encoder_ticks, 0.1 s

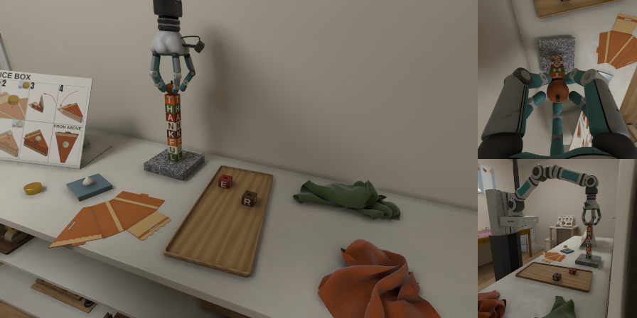R joints 7 46 65 0 68 -123, 729 -86 277, 0 0 -100, -43 90 0, 43, tips 0 -30 146, 28 -9 147, 17 24 146, -17 24 147, -28 -9 146. Torso joints 719. Base. Camera 34 -447 431, 87 17 -45, 23 -97 7
2132,2574,2792,2048,2826,651,43,0,-30,146,28,-9,147,17,24,146,-17,24,147,-28,-9,146,719,0,0,2048

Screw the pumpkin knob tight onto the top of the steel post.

2132,2574,2791,2047,2826,350,40,0,-27,146,25,-8,147,16,21,146,-15,21,147,-27,-8,146,719,0,0,2048
